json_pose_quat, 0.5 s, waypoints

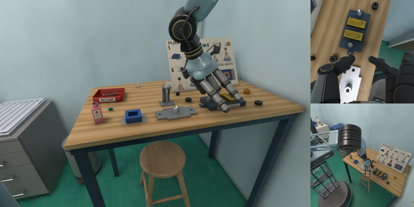R 450 516 94, 44 13 -89, 28 -96 -1, 38, tips 0 -32 175, 30 120 161, 0 29 177, -30 123 159. Base. Camera 183 -10 338, 9 89 -45, 99 -12 -4
{"arm": {"position": [0.450, 0.516, 0.094], "rotation": [0.037, -0.962, -0.135, -0.233], "gripper": 0.038, "thumb": [0.000, -0.032, 0.175], "index": [0.030, 0.120, 0.161], "middle": [0.000, 0.029, 0.177], "ring": [-0.030, 0.123, 0.159]}, "base": [0.000, 0.000, 0.000]}

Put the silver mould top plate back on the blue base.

{"arm": {"position": [0.321, 0.525, 0.077], "rotation": [0.062, -0.894, -0.211, -0.391], "gripper": 0.041, "thumb": [0.000, -0.033, 0.176], "index": [0.030, 0.125, 0.156], "middle": [0.000, 0.031, 0.178], "ring": [-0.030, 0.125, 0.156]}}
